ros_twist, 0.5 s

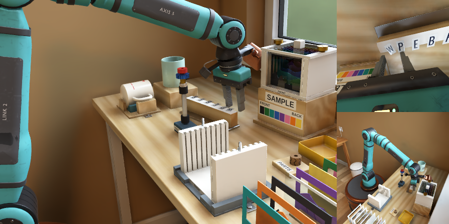R 674 -290 820, 14 -3 -99, 16 99 0, 40. Base. Camera -186 -886 1214, 65 67 -36, 70 -71 -7

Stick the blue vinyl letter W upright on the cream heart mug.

twist: {linear: {x: -0.010, y: 0.000, z: -0.001}, angular: {x: 0.00, y: 0.00, z: 0.00}}
gripper: {position: 0.040}
cmd_vel: {linear: {x: 0.000, y: 0.000}, angular: {z: 0.000}}
